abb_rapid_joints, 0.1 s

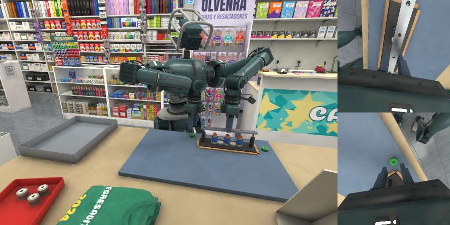R joints 105 33 -104 128 -85 78 -123, 320 -89 83, 1 0 -100, -58 81 -1, 36. L joints 115 12 -117 90 -64 71 126, 459 21 111, 0 1 -100, 85 -53 -1, 22. Torso joints 365. Base. Camera 1043 -482 454, -88 32 -35, 34 94 1
T_ROB_R: MoveAbsJ [104.6,33.2,-104.3,128.1,-84.6,77.8,-122.7], vmax, fine, tool0;
T_ROB_R: g_MoveTo 35.6;
T_ROB_L: MoveAbsJ [114.6,12.0,-116.9,89.6,-64.3,71.2,125.7], vmax, fine, tool0;
T_ROB_L: g_MoveTo 21.6;
Set_torso [365.0];
Set_base [0.0,0.0,0.0];

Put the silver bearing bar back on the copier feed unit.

T_ROB_L: MoveAbsJ [114.0,11.8,-117.2,89.6,-64.8,70.5,125.9], vmax, fine, tool0;
T_ROB_L: g_MoveTo 0.0;
Set_base [0.0,0.1,0.0];
